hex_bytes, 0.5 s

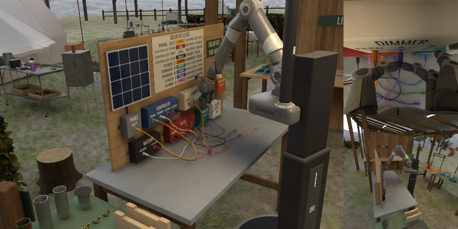R 151 632 2015, -36 87 32, 67 0 74, 6, tips 0 -16 158, 30 95 176, 0 13 161, -30 94 176. Base. Camera 851, -1 33 94, 100 4 0

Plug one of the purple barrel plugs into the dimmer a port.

83D847800800800800FFF8008277EC8008008008007CD7E0800800800800800800
